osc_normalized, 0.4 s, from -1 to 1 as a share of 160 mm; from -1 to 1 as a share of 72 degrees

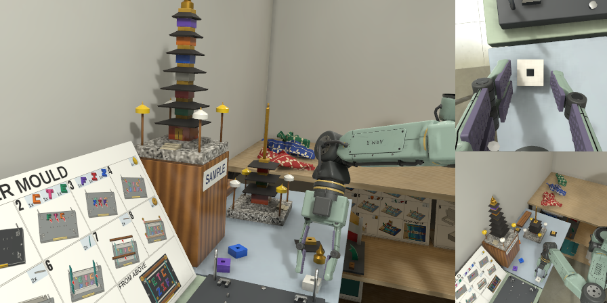R 471 283 37, -2 44 -90, 100 4 0, 44. Base. Camera 300 1048 427, 43 -88 -21, -89 -45 5

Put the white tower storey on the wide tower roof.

[0.000, 0.017, -0.038, 0.000, 0.000, 0.000, 0.36, 0.000, 0.000, 0.000]
